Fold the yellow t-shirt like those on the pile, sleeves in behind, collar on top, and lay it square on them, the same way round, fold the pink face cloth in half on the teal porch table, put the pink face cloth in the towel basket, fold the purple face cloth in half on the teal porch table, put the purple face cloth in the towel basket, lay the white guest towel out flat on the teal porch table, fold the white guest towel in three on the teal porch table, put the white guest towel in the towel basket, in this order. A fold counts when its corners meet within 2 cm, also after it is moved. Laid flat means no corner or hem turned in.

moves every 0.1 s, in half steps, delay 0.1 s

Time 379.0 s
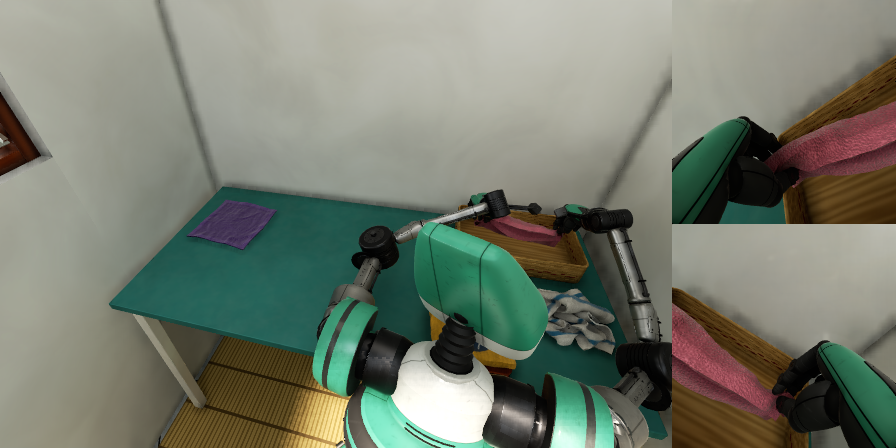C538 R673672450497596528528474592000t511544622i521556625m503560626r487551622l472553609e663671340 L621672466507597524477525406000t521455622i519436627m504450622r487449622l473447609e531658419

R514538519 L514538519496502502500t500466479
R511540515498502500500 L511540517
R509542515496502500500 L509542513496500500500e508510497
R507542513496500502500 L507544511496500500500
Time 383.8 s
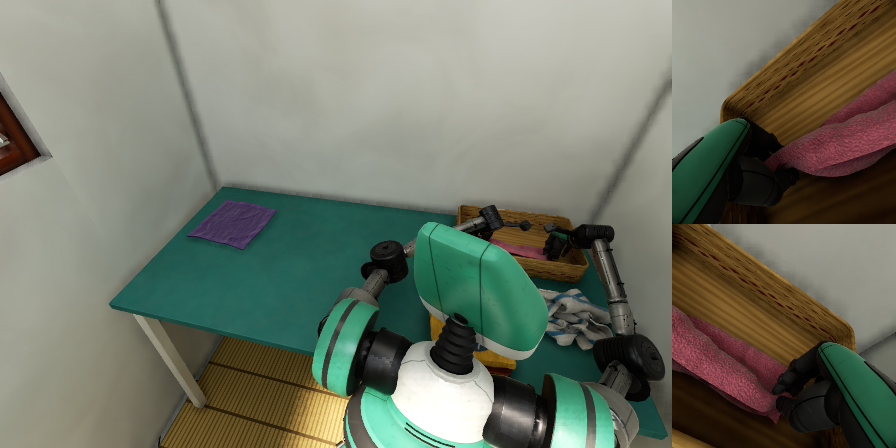C538 R675699452490599505529498596000t511544622i521556625m503560626r487551622l472553609e657675347 L624700467500600501476501403000t521456622i520437627m504450622r487449622l473447609e537667415

R506498519 L506500519
R506502519 L506504519
R505506516 L505506514
R505510511 L503508510
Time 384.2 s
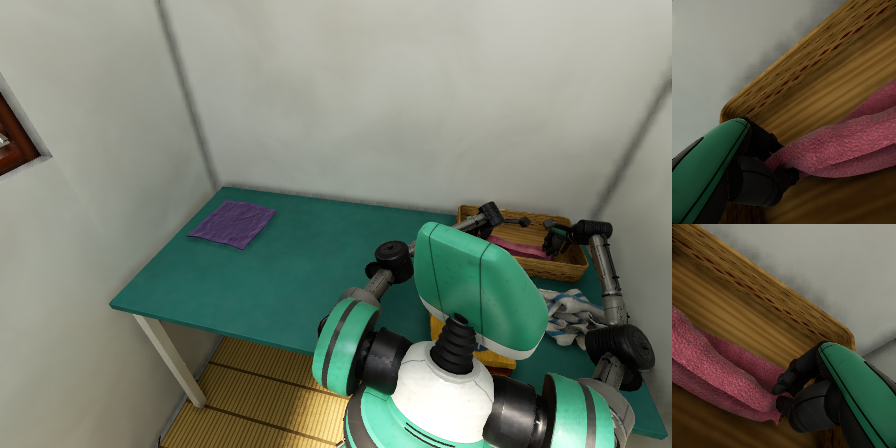C538 R677700456490599505529498596000t511544622i521556625m503560626r487551622l472553609e654673351 L625701471500600501476501403000t521456622i520437627m504450622r487449622l473447609e541666414

R503512506 L501510506
R502510502 L502510504
R500508502 L502508502
L500506500
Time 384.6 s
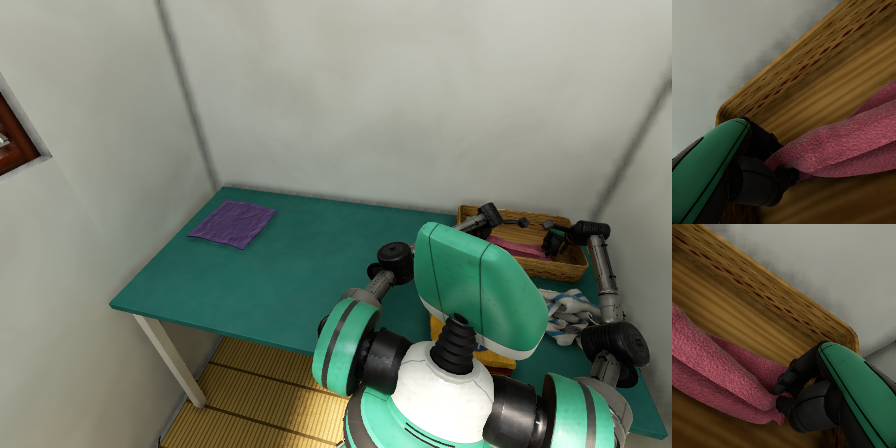C538 R677702457490599505529498596000t511544622i521556625m503560626r487551622l472553609e653673352 L625703472500600501476501403000t521456622i520437627m504450622r487449622l473447609e542666413

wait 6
R500504500 L500502500
hold
hold
R500502500
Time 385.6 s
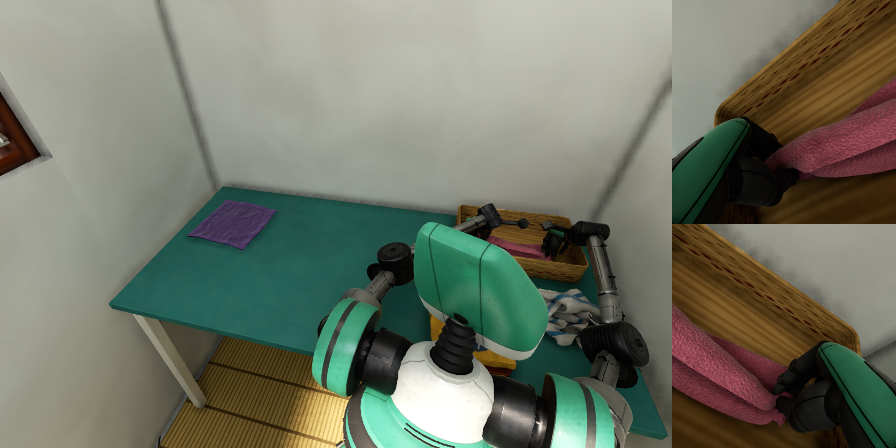C538 R677702457490599505529498596000t511544622i521556625m503560626r487551622l472553609e653673352 L625703472500600501476501403000t521456622i520437627m504450622r487449622l473447609e541667413

L500502500
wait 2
L500494500
L498486500
L498478498
L499474494
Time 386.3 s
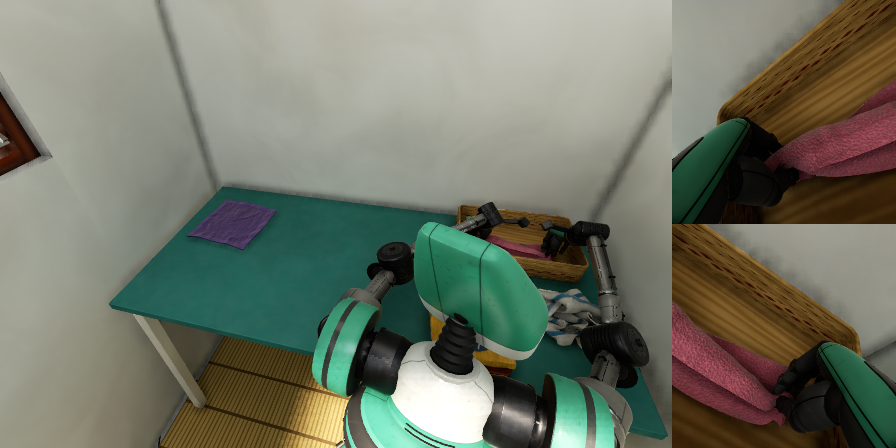C538 R677702457490599505529498596000t511544622i521556625m503560626r487551622l472553609e653673352 L625701472500600501476501403000t521456622i520437627m504450622r487449622l473447609e541666413

L497482490
L493496485
L493510483
L495518484
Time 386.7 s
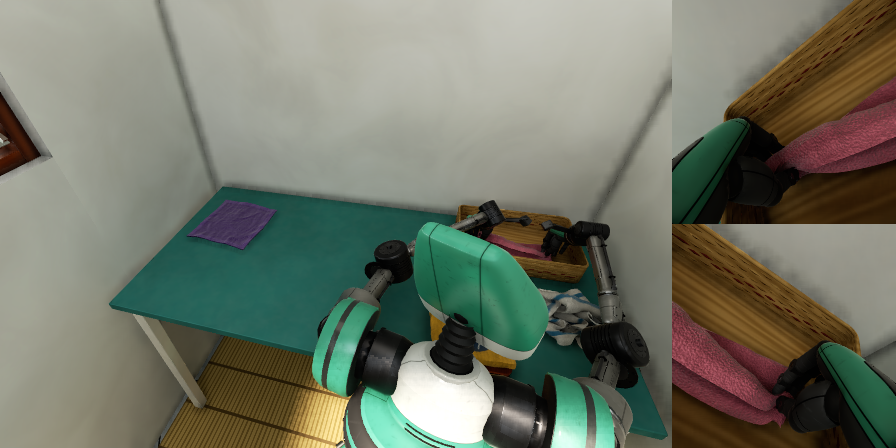C538 R677702457490599505529498596000t511544622i521556625m503560626r487551622l472553609e653673352 L624700469500600501476501403000t521456622i520437627m504450622r487449622l473447609e539666415

L497522486
L497520490
L497512494
L498508498
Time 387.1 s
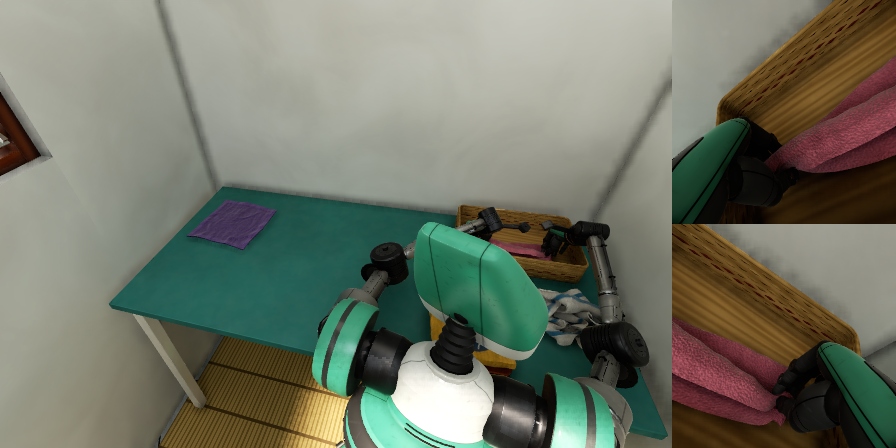C538 R677702457490599505529498596000t511544622i521556625m503560626r487551622l472553609e653673352 L623703467500600501476501403000t521456622i520437627m504450622r487449622l473447609e537669416

hold
hold
hold
hold
R500504500
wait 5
Rt508530483i499480491m502486494r500501500l500501500 L500502502t500469482i500529489m501503499r500499500l500499500
Rt506515493i499489496m502492496r500504500l500504500 L502502504t497484492i500519493m500497501r500495500l499496500
Rt504496501i501500499m501498498r500508500l500508500 L501502506t495504500i501507498m500491503r500491500l500493500
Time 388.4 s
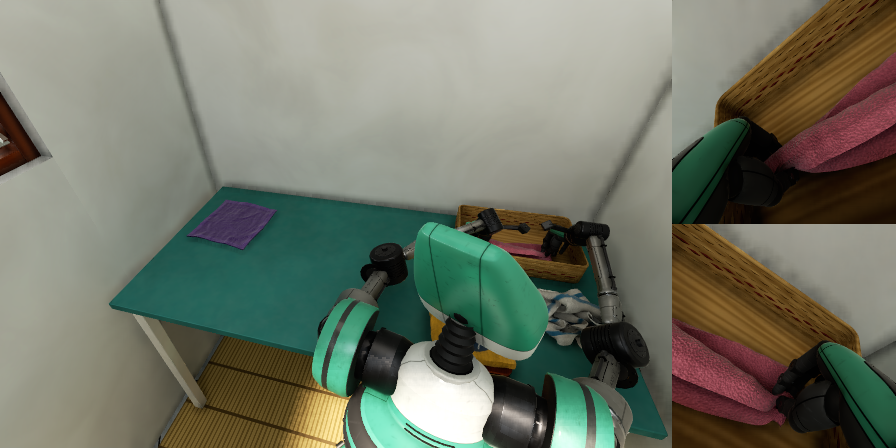C538 R677702457490599505529498596000t511544622i519556625m503560626r487551622l472553609e653673352 L623704467500600501476501403000t521456623i519437627m504450622r487449622l473447609e537669416

Rt504489502i502505500m501500499r500508500 L501502506t494513502i502500499m500487504r500489500l500493500
R500504498t505488503i500506500m501500499r500507500l500507500 L501502506t493511502i501503499r500494500l500493500
Rt505488502i500506500m501501499r500505500l500505500 L502500504t495514501i501497498m500486502r500492500l500492500
Rt503488501i500505500m500503499r500505500l500505500 L502500504t497508500i501499499m500492501r500497500
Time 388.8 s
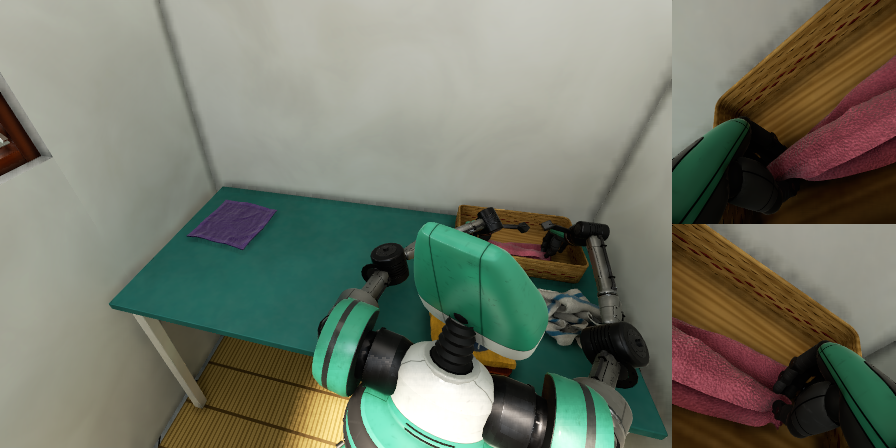C538 R677703457490599505529498596012t516534624i521561625m504561625r487561622l472563609e653673351 L624704468500600501476501403017t514470625i521438626m504437625r487437622l472437609e538669415

Rt502490501m500503500 L501500506t500509500i501492499m500488500r500492500l500491500
Rt500490501i500503501m500504501r500504500l500504500 L501500506t501501500i500496500m500495500r500497500l500496500
R498500498 L501500506t502504500i500490500m500490500r500493500l500493500
Rt499492500i500503500m500504500r500503500l501504500 L501500506m500494500
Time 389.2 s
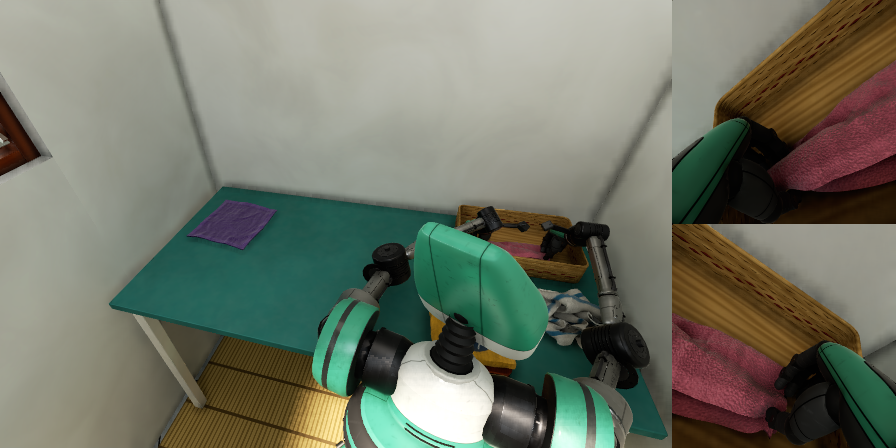C538 R677702457490599505529498596024t517526624i521565625m504564625r487565622l472567609e653673351 L624704469500600501476501403031t514476625i522432625m504428625r487431622l472429609e539668415

R500502498t499494500r500502500 L501500506t501507500i499488500m500491500r500492500l500492500
Rt499493500i500503500m500504500r500503500l500503500 L502500504t500504500i499493500m500495500r500496500l500495500
Rt498495500 L502500504t500507500i499490500m500493499r500493500l500493500
R500502498t498494500i500504500m500503500r500504500l500503500 L502500504
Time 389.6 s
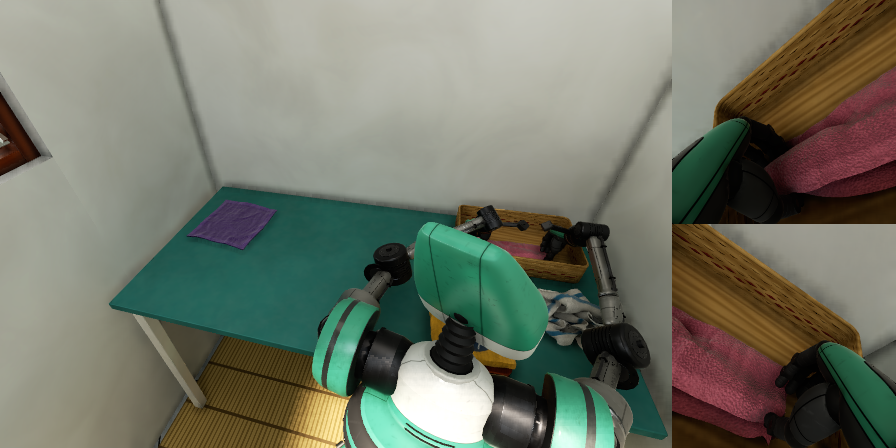C538 R677703456490599505529498596033t516521624i521568625m504569625r487569622l473571609e654673351 L624704470500600501476501403047t515482625i521421625m504419625r487424622l472422609e539668414

Rt498496500i500503500 L501500506t500507500i500491500m500493499r500493500l500494500
Rl500502500
Rt499498501m500501500 Lm500499501l500497500
Rt499503500i500498500m500499500r500495500l500496500 Lm500504501
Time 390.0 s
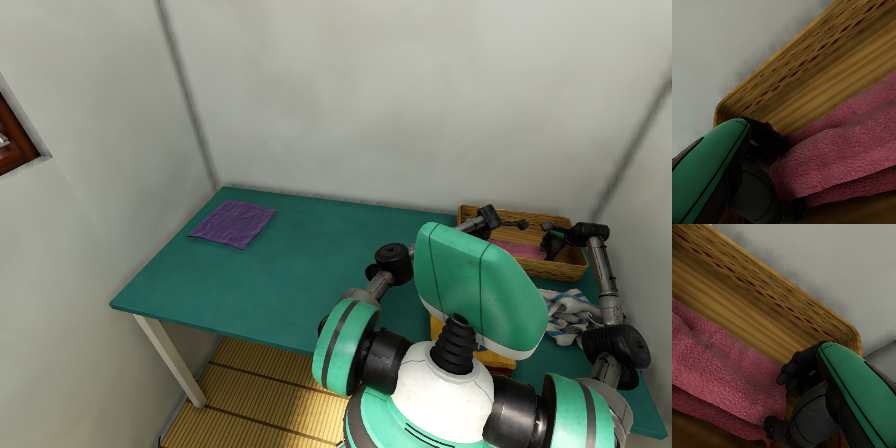C538 R677703456490599505529498596037t515519624i521571625m504571625r487572622l473573609e654674351 L625704471500600501476501403062t515489625i521412625m504412624r487417622l472415609e540668414

Rt500509499i500495499m500498499r500493500l500494500 Li500501500
Rt501514497i499492498m500496499l500494500 Lt500495500i500503501m500499500r500502500l500502500
R500500500t500511498i500495499m500498499r500498500l500498500 L500498500m500498500
R500494500t500501500i500503500m500502500r500505500l500504500 L500494500t500498500i500502500m500499500r501500500l500501500
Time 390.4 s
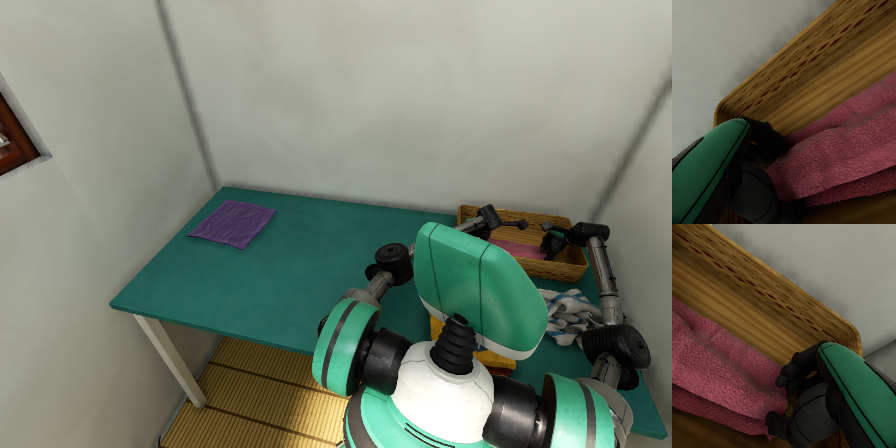C538 R677703456490599505529498596023t516529623i521565624m504568624r487566622l472568609e654674351 L625704471500600501476501403058t515487625i521413625m504414625r487417622l472415609e540668414

R500488500t499489502i500510501m500507501r500510500l500510500 L500486500t500504500i500502500m500502500r500498500l500498500
R500482500t499487502i500511501m500508501r500510500l500510500 L500482500t500505500r500497500l500497500
R500476500t499488502 L500476498t500504500
R498472498t500495500 L498472498r500499500
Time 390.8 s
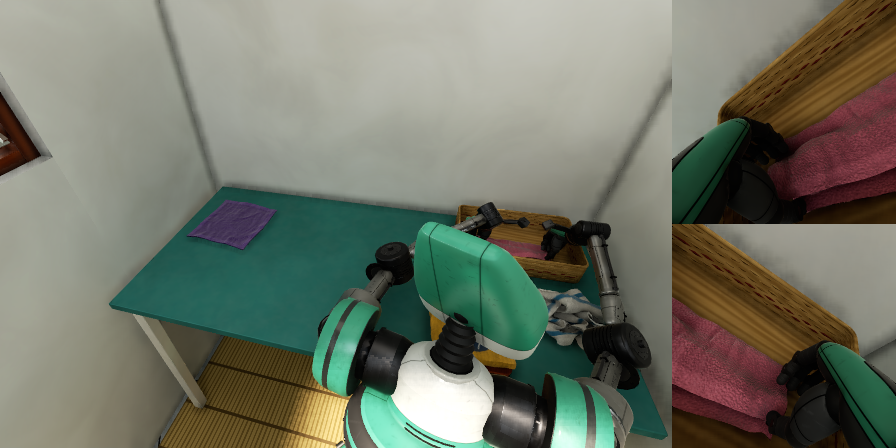C538 R677700456490599505529498596040t515520624i521574625m504575625r487575622l472577609e654672351 L625701472500600501476501403059t515489625i521415625m504415625r487416622l472413609e541666414

R498470498 L498470498
R498470496 L498470496
R498472496 L498472496
R498476496 L498476496
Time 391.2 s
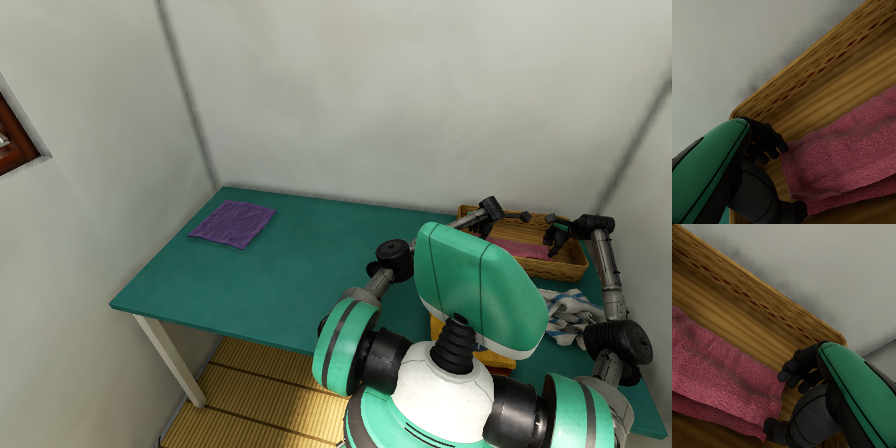C538 R676694456490599505529498596044t515517624i521576625m504576625r487577622l472578609e654670351 L624695471500600501476501403060t515490625i521415626m504415625r487415622l472413609e541663414

R500480498 L500480496
R500484498 L500486498
R498490498 L500492498
L500496498
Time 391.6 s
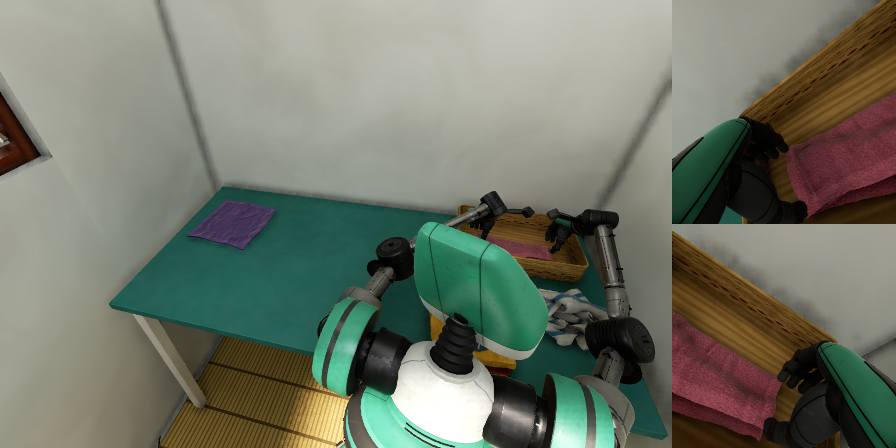C538 R676690455490599505529498596044t515517624i521576625m504576625r487577622l472578609e654668352 L624691471500600501476501403060t515490625i521415626m504415625r487415622l472413609e541662413

R500498500
hold
hold
hold
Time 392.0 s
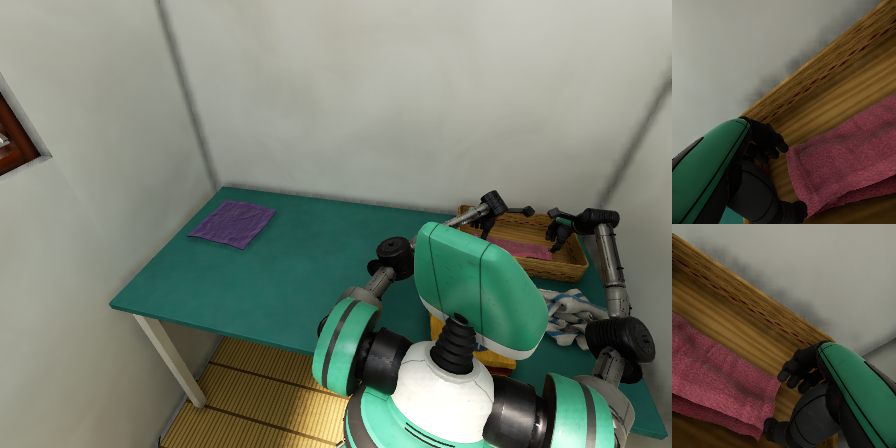C538 R676690455490599505529498596044t515517624i521576625m504576625r487577622l472578609e654668352 L624691470500600501476501403060t515490625i521415626m504415625r487415622l472413609e541662413

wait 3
R498488498t500505500i500495500m500495500r500495500l500495500 L499488494t500495500i500505500m500506500r500506500l500505500
R498474498t501511499m500497500 L495474489t500489500i500511500m500511500r500511500l500511500
R494456495t500502500i500499500m500499500r500498500l500499500 L491458487t500489500i500512500m500512500r500512500l500511500
R487446493t500504500i500498500m500499500r500499500l500499500 L487448491t500496500i500502500m500501500r500505500l500505500
R477450490500504500500t501516496i500490498m500494498 L480448498500508500500t501482496i500509498m500505499r500503500l500503500
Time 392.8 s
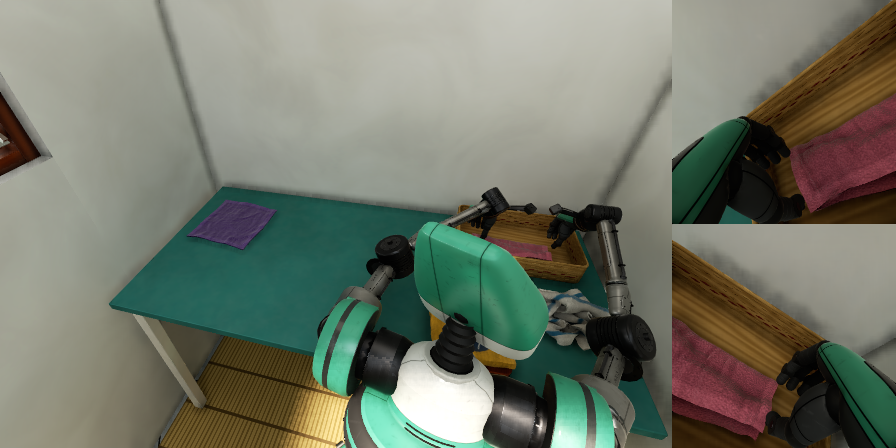C538 R676683455490599505529498596035t515523624i521573625m504573625r487573622l472575609e654665352 L623685468500600501476501403039t515480625i521426626m504426625r487426622l472424609e540659414

R467462489500510500500t500502500i500498500m500499500 L473460506500516500500t500498500i500502500m500503500
R452476494500514500500t499495501i500502500m500500501 L465474515500522500500t501491498i500507499m500504499
R438486498500514500500i500505501 L454484524500526498500t500506502i500498501m500501501e441504529
R425490503500514500500 L443490531500528498500t500504501
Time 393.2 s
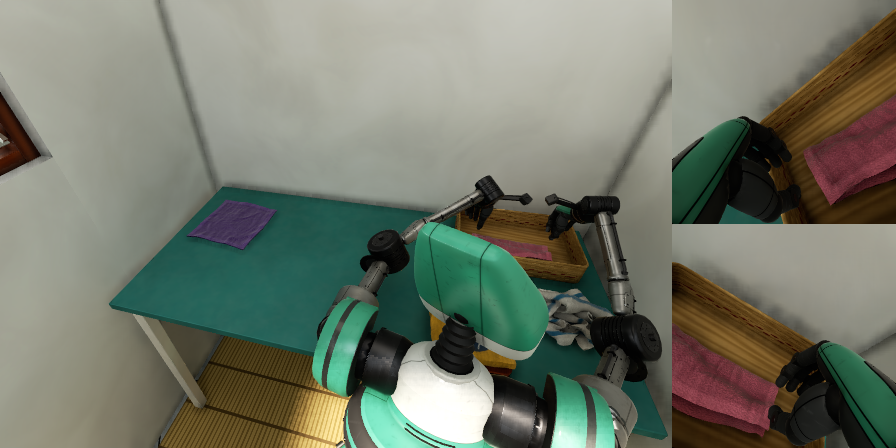C538 R667676453490599506536498593030t515525624i521570625m504571625r487572622l472574609e655665351 L617677470500600501464501407027t515472623i521431625m504429625r487428622l472426609e531658419

R415492506500514500500e493502507 L435490534500526500500
R411494506500512500500 L433492534500524500500
R413494506500512500500 L434492536500520500500t500501500
R413494506500510500500 L434494536500518500500
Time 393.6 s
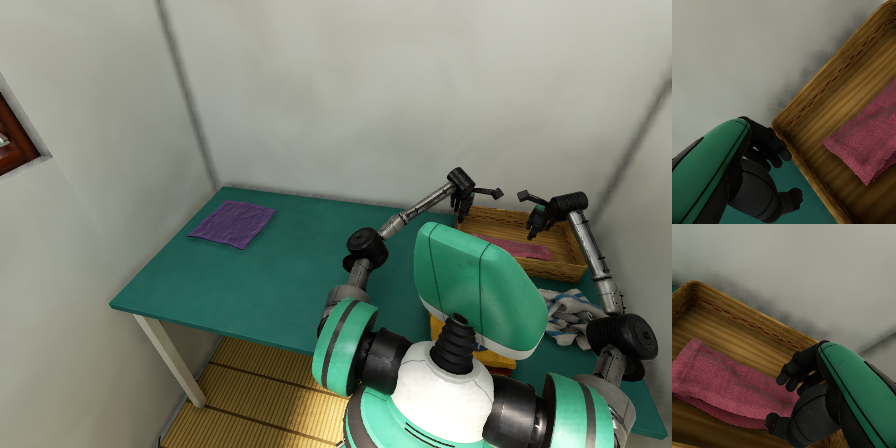C538 R649674454491599508545497589034t514523624i521571625m504571626r487572622l472574609e652666353 L603675478501600501447502415033t515477625i521428626m504429626r487428622l472426609e517661423

R413496506500510500500 L434496536500518500500
R413496508500510502500 L434494536502518498500
R413496508500508502500 L434494536502516498500
R413496506500508500500 L434498536500516500500e458498502
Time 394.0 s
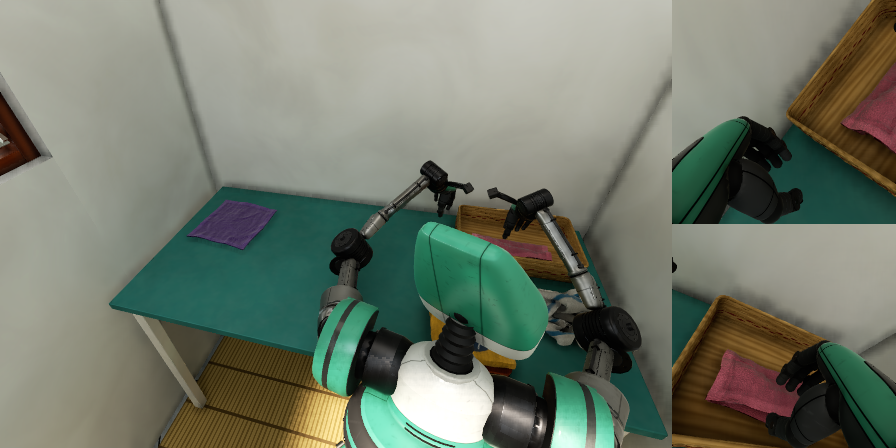C538 R631674456491599509552497585034t514523624i521571625m504571626r487572622l472574609e646666359 L589674485502600502436503423033t515477625i521428626m504429626r487428622l472426609e507663424

R413496506500508500500 L434496536500516500500
R413496508500508500500 L434496536500514500500
R415500508500508500500e457486528 L435498534500514500500
R425500507500506500500 L443498531500512500500
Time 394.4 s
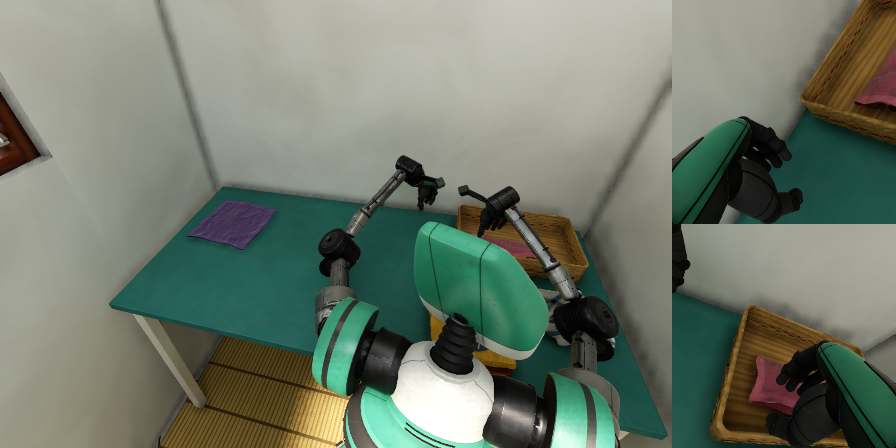C538 R612673457492599509557497582034t514523624i521571625m504571626r487572622l472574609e637664365 L575674493502600502428503431033t515477625i521428626m504429626r487428622l472426609e500663425

R437498504500506500500 L453498526500510500500
R452496502500504500500 L464498521500508500500
R466498501500502500500 L475498514500506500500
R482500500500502500500 L487498507
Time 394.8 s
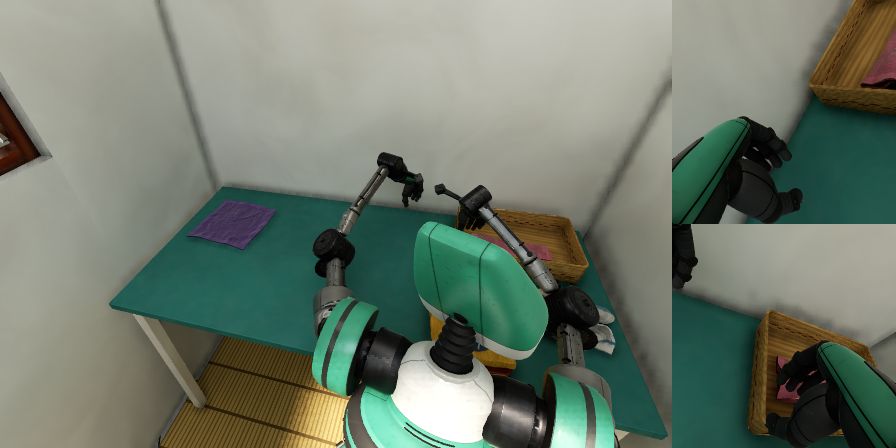C538 R599673458492599509560497580034t514523624i521571625m504571626r487572622l472574609e630662368 L565674498503600501423503437033t515477625i521428626m504429626r487428622l472426609e498662424

hold
hold
hold
hold
hold
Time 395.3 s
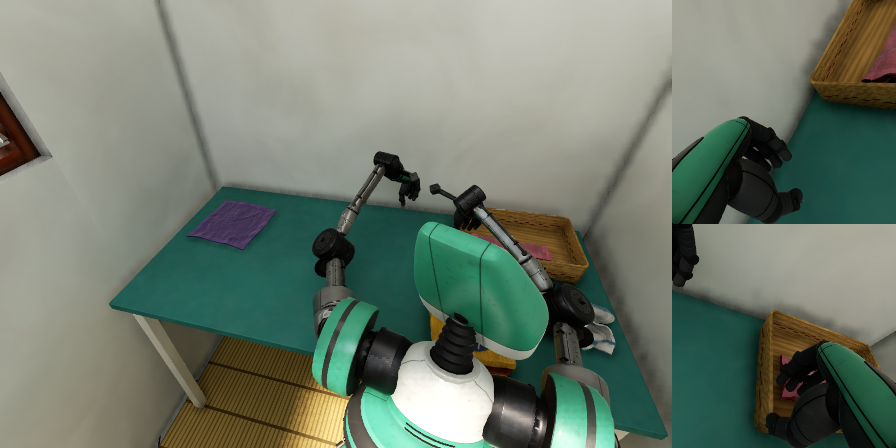C538 R598673458492599510561497579034t514523624i521571625m504571626r487572622l472574609e630662369 L565674499502600502422503437033t515477625i521428626m504429626r487428622l472426609e498662424

B500502502
B500508506
B499517512
B499526519
B498535526
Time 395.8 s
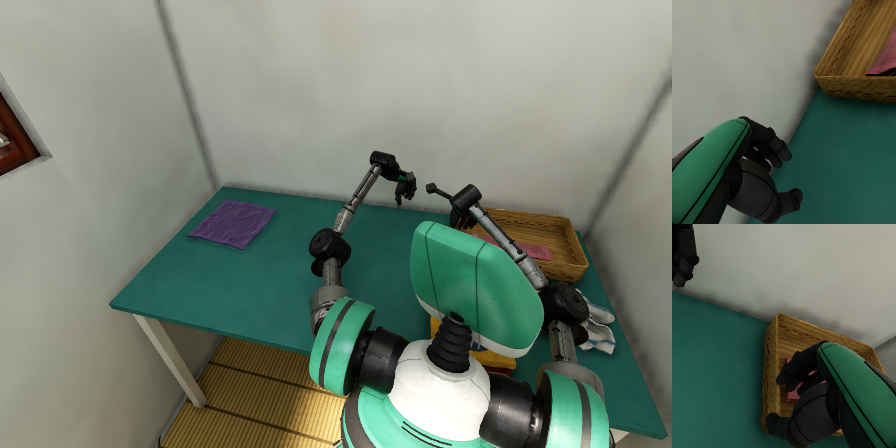C538 R590673461491599509559497581034t514523624i521571625m504571626r487572622l472574609e622662374 L556673501502600502424503435033t515477625i521428626m504429626r487428622l472426609e488662426

B497542532
B497548537
B496554541
B496559544
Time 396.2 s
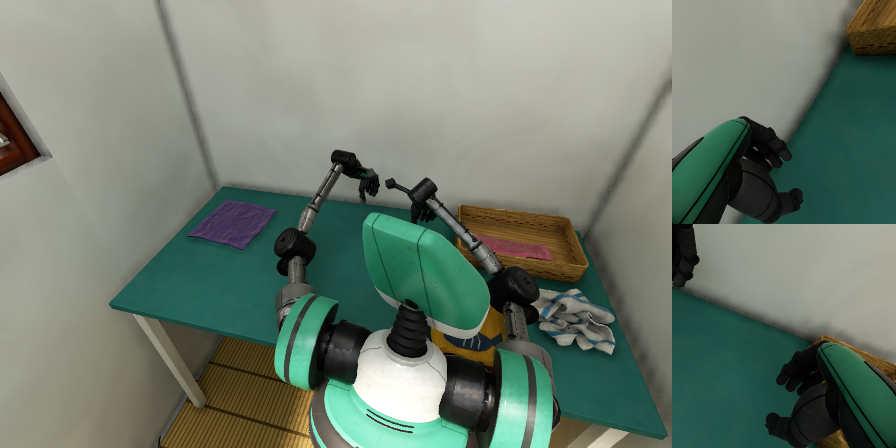C538 R556673473491599509550497586034t514523624i521571625m504571626r487572622l472574609e594662390 L518674509502600502431503428033t515477625i521428626m504429626r487428622l472426609e456662427

B495562547
B495563549
B495564549
B495564548
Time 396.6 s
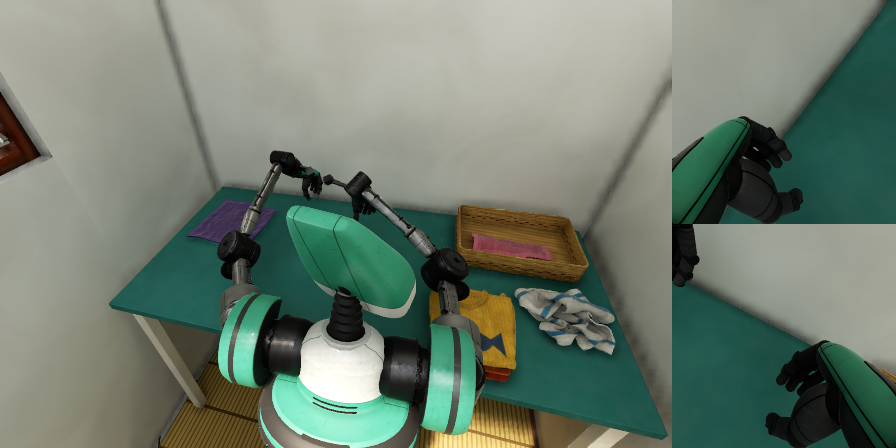C538 R500673484490599507536497593034t514523624i521571625m504571626r487572622l472574609e556662407 L456674514502600502444503418033t515477625i521428626m504429626r487428622l472426609e413662423

L500498498 B495562547
B496559545
B496555542
B497549537
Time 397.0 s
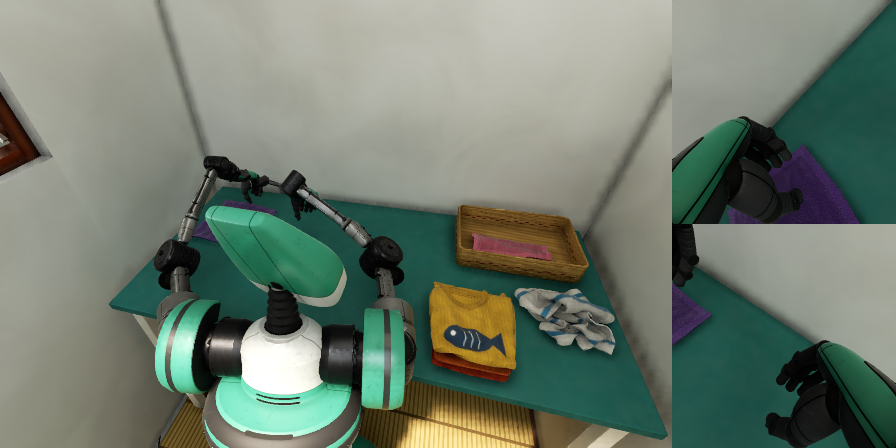C538 R456673486489599506525497597034t514523624i521571625m504571626r487572622l472574609e517662418 L410674511502600502454503411033t515477625i521428626m504429626r487428622l472426609e374662414

B497542532
B498535527
B498527521
B499518514
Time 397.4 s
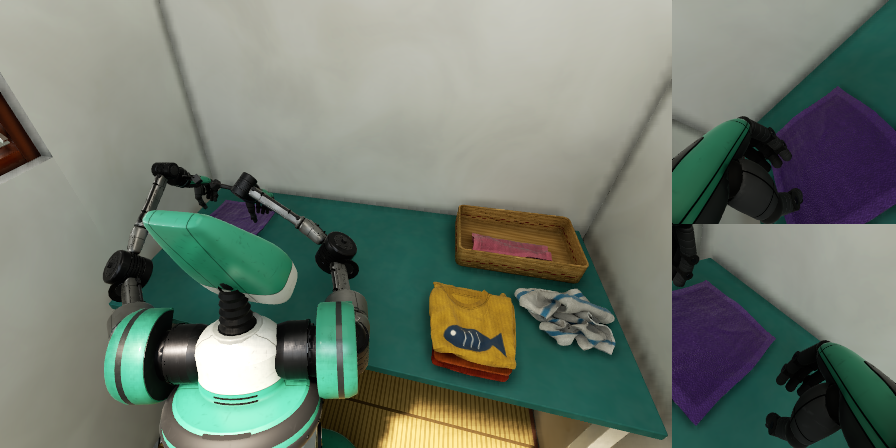C538 R424673484489599505516497599034t514523624i521571625m504571626r487572622l472574609e493662421 L375674504502600503462503407033t515477625i521428626m504429626r487428622l472426609e351662406

B500509507
hold
hold
hold
